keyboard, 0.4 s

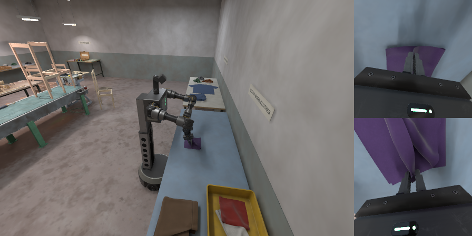R 181 1124 1344, 31 95 -5, 94 -31 -16, 13. L 189 1123 1510, 31 95 -5, 94 -31 -15, 4. Base. Camera 1180, 1 50 86, 100 -2 0

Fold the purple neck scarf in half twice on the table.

R> a12 f19 w2 k1 l4 x3 L> a13 f20 w2 k1 l4 x3
